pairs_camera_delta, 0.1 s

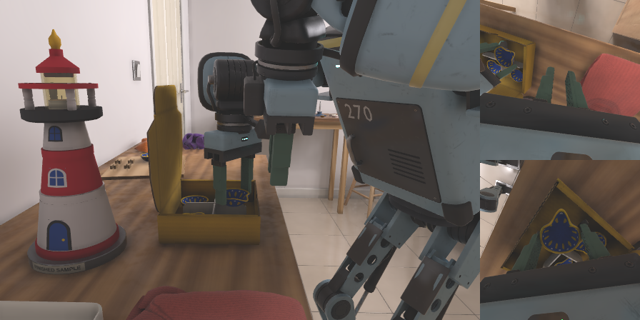R -11 62 603, -1 97 25, -64 18 -75, 63. L 48 12 399, -2 87 49, 0 49 -87, 20. Base. Camera 287, 1 -97 -25

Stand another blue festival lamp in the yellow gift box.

R: position x=-1 y=+30 z=+8 grip=-5 | L: position x=+0 y=+0 z=+0 | base forward=+0 left=+0 turn_left=+0.0
